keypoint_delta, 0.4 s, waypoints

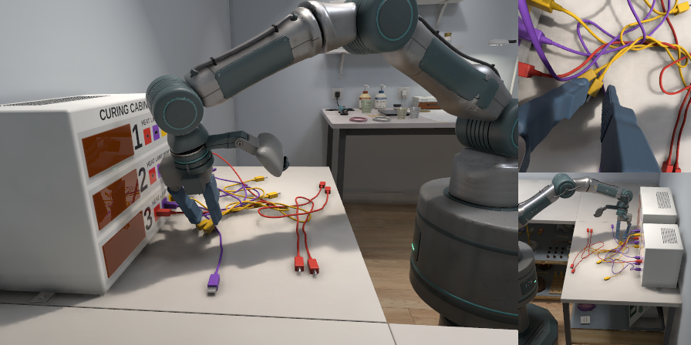R -99 274 599, 13 92 36, 99 -10 -9, 23. Base. Camera 314, -1 30 96, 100 3 0

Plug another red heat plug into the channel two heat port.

R483504499529499500516500482 B500500500
